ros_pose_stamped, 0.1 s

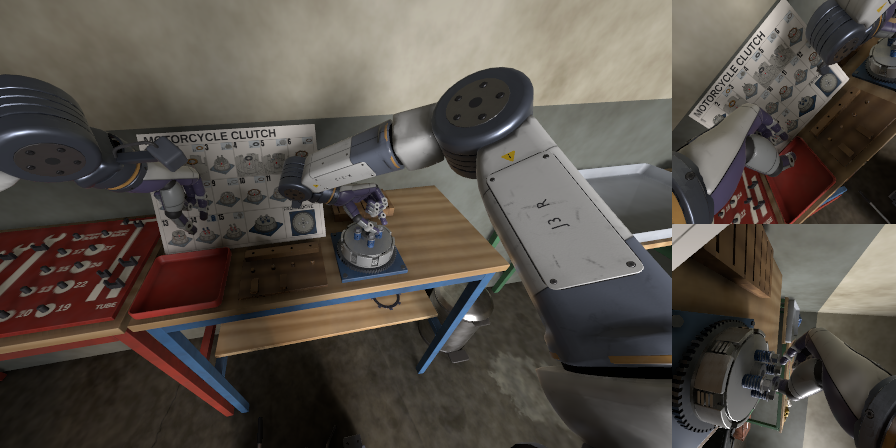R 535 -191 935, -53 -55 -64, 66 -74 9, 11, tips 15 28 124, 15 65 126, 6 44 74, -10 40 66, -21 40 59. L 497 177 1033, 0 0 -100, -97 26 0, 11, tips 15 -28 124, 15 -66 126, 7 -43 74, -10 -40 66, -22 -39 59. Base. Camera 133 -15 1305, 74 -13 -65, -18 -98 0
right_pose: {position: {x: 0.5351, y: -0.1912, z: 0.9350}, orientation: {x: 0.854, y: 0.304, z: -0.377, w: 0.189}}
right_gripper: {position: 0.0113}
right_thumb: {thumb_x: 0.0147, thumb_y: 0.0282, thumb_z: 0.1242}
right_index: {index_x: 0.0154, index_y: 0.0653, index_z: 0.1255}
right_middle: {middle_x: 0.0062, middle_y: 0.0438, middle_z: 0.0736}
right_ring: {ring_x: -0.0096, ring_y: 0.0405, ring_z: 0.0657}
right_little: {little_x: -0.0214, little_y: 0.0395, little_z: 0.0591}
left_pose: {position: {x: 0.4975, y: 0.1765, z: 1.0327}, orientation: {x: -0.608, y: 0.794, z: 0.000, w: 0.001}}
left_gripper: {position: 0.0113}
left_thumb: {thumb_x: 0.0150, thumb_y: -0.0283, thumb_z: 0.1242}
left_index: {index_x: 0.0154, index_y: -0.0658, index_z: 0.1257}
left_middle: {middle_x: 0.0067, middle_y: -0.0434, middle_z: 0.0739}
left_ring: {ring_x: -0.0097, ring_y: -0.0404, ring_z: 0.0659}
left_little: {little_x: -0.0216, little_y: -0.0389, little_z: 0.0595}
base: {forward: 0.0000, left: 0.0000, turn_left: 0.000}

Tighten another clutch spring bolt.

right_pose: {position: {x: 0.5339, y: -0.1905, z: 0.9421}, orientation: {x: 0.841, y: 0.335, z: -0.374, w: 0.200}}
right_gripper: {position: 0.0050}
right_thumb: {thumb_x: 0.0148, thumb_y: 0.0302, thumb_z: 0.1232}
right_index: {index_x: 0.0154, index_y: 0.0613, index_z: 0.1245}
right_middle: {middle_x: 0.0062, middle_y: 0.0437, middle_z: 0.0746}
right_ring: {ring_x: -0.0106, ring_y: 0.0405, ring_z: 0.0657}
right_little: {little_x: -0.0214, little_y: 0.0385, little_z: 0.0591}
left_pose: {position: {x: 0.4973, y: 0.1766, z: 1.0327}, orientation: {x: -0.608, y: 0.794, z: 0.000, w: 0.001}}
left_gripper: {position: 0.0115}
left_thumb: {thumb_x: 0.0150, thumb_y: -0.0284, thumb_z: 0.1242}
left_index: {index_x: 0.0153, index_y: -0.0656, index_z: 0.1257}
left_middle: {middle_x: 0.0066, middle_y: -0.0435, middle_z: 0.0740}
left_ring: {ring_x: -0.0097, ring_y: -0.0404, ring_z: 0.0660}
left_little: {little_x: -0.0207, little_y: -0.0389, little_z: 0.0596}
